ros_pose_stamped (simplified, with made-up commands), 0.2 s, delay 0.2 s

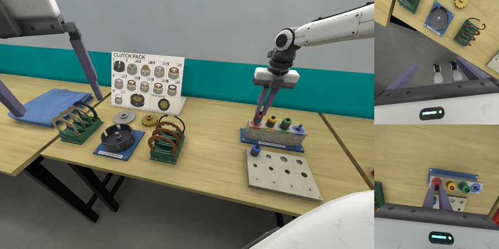R 464 -517 153, 0 0 -100, -62 -78 0, 14. L 493 87 349, 0 0 -100, 0 -100 0, 128. Base. Camera 146 -36 516, 68 -32 -66, -43 -91 0
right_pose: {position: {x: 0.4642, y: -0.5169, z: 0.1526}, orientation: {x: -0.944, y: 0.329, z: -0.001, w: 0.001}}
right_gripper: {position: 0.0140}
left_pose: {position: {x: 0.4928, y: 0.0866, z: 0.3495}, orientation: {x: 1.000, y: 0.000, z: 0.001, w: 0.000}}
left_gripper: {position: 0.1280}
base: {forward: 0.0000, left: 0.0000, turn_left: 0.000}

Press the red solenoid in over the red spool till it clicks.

right_pose: {position: {x: 0.4640, y: -0.5167, z: 0.1379}, orientation: {x: -0.944, y: 0.329, z: -0.001, w: 0.001}}
right_gripper: {position: 0.0000}
left_pose: {position: {x: 0.4926, y: 0.0868, z: 0.3496}, orientation: {x: 1.000, y: 0.000, z: 0.001, w: 0.000}}
base: {forward: 0.0001, left: 0.0000, turn_left: 0.001}
